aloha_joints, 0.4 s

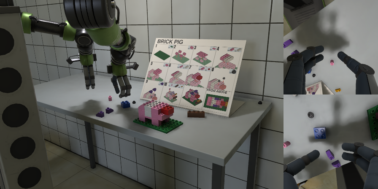R joints -44 -8 83 31 -45 129, 312 61 805, 0 0 -100, -19 -98 0, 45, tips 0 -32 129, 12 30 130, -12 30 130. L joints -23 -30 105 -41 -80 -79, 256 223 836, 0 0 -100, 37 93 0, 32, tips 0 25 146, 12 -24 147, -12 -24 147. Torso joints 786. Base. Camera -233 -808 1138, 57 76 -31, 79 -61 -6
[-0.406, -0.527, 1.832, -0.716, -1.388, -1.377, 0.25, 0.000, 0.025, 0.146, 0.012, -0.024, 0.147, -0.012, -0.024, 0.147, -0.769, -0.144, 1.457, 0.545, -0.790, 2.247, 0.36, 0.000, -0.032, 0.129, 0.012, 0.030, 0.130, -0.012, 0.030, 0.130, 0.786, 0.000, 0.000, 0.000]

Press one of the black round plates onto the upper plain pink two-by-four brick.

[-0.403, -0.527, 1.831, -0.715, -1.386, -1.379, 0.25, 0.000, 0.025, 0.146, 0.012, -0.024, 0.147, -0.012, -0.024, 0.147, -0.771, -0.141, 1.454, 0.543, -0.790, 2.250, 0.36, 0.000, -0.032, 0.129, 0.012, 0.031, 0.130, -0.012, 0.031, 0.130, 0.786, 0.060, -0.065, 0.229]
